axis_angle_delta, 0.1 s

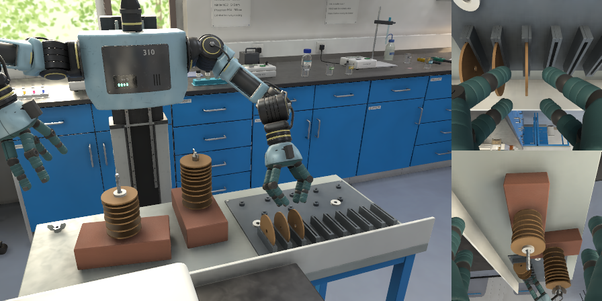R 522 -231 224, 7 37 -93, -99 17 0, 112, tips 19 -66 131, 19 66 131, -19 66 131, -19 -66 131. L 596 288 91, 53 1 -85, 0 100 1, 28, tips 18 22 131, 19 -22 131, -19 -22 131, -19 22 131. Base. Camera 1255 -88 534, -87 28 -39, 31 95 0

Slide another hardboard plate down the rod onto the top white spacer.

right position: 0.0 0.0 0.0; rotation: -0.99 -0.15 0.02 0.1; thumb: 0.0 0.0 0.0; index: 0.0 0.0 0.0; middle: 0.0 0.0 0.0; ring: 0.0 0.0 0.0
left position: 0.5 0.0 -0.9; rotation: -0.84 -0.02 -0.53 0.1; gripper: 2.1; thumb: 0.0 -0.4 0.0; index: 0.0 0.4 0.0; middle: 0.0 0.4 0.0; ring: 0.0 -0.5 0.0
base: 0.0 0.0 0.0
